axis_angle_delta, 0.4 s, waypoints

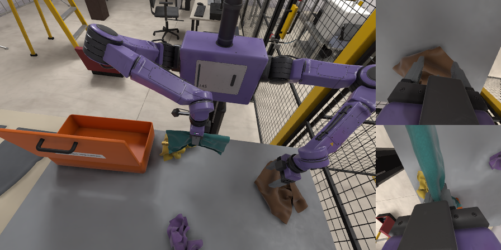R 345 -59 1060, 0 0 -100, 100 0 0, 19. L 406 288 953, 0 -26 -97, -100 0 0, 70. Base. Camera 748 -62 1657, -62 -5 -78, -14 99 4

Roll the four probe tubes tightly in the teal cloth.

right position: -1.3 -8.2 0.8; rotation: -0.45 0.28 0.85 1.1; gripper: 1.0
left position: 0.0 0.0 0.0; rotation: 0.95 -0.31 0.06 0.1
base: 0.0 0.0 0.0
